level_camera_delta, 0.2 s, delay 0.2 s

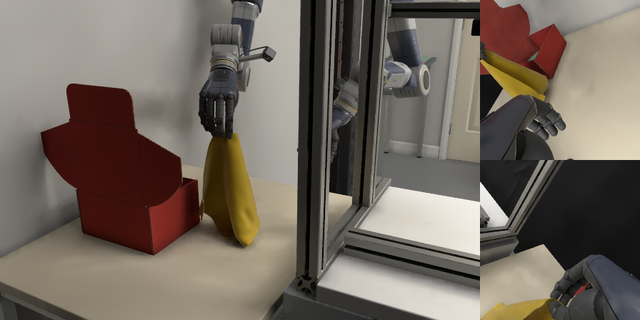R -36 301 1016, -2 98 -17, -11 -17 -98, 0, tips 16 42 122, 21 56 125, 5 56 125, -13 52 122, -28 54 109. L 187 417 1149, 0 100 1, 98 0 21, 40, tips 15 -19 124, 21 -74 125, 4 -74 126, -12 -75 122, -28 -76 109. Base. Camera 549, -1 34 94, 100 3 0

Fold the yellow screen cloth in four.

R500500500t500507498i499494498m500499500r500501500l500500500 L500500500500500500499t500499500i500501500m500501500r500501500l500500500 B500500500
